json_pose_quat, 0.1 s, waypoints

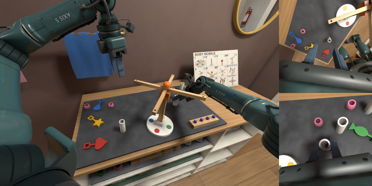R 671 85 915, 31 52 -80, 86 -51 0, 26. L 403 293 1158, 7 -4 -100, -50 -87 0, 44. Base. Head 28 36. Camera 107 41 1326, 72 38 -58, 47 -88 0
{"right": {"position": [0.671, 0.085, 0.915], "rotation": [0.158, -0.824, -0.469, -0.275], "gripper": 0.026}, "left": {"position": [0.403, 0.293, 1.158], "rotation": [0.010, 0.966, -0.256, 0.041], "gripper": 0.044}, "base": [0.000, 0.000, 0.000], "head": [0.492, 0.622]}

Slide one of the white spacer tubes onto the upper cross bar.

{"right": {"position": [0.668, 0.078, 0.937], "rotation": [0.162, -0.825, -0.468, -0.271], "gripper": 0.000}, "left": {"position": [0.403, 0.292, 1.159]}, "head": [0.489, 0.622]}
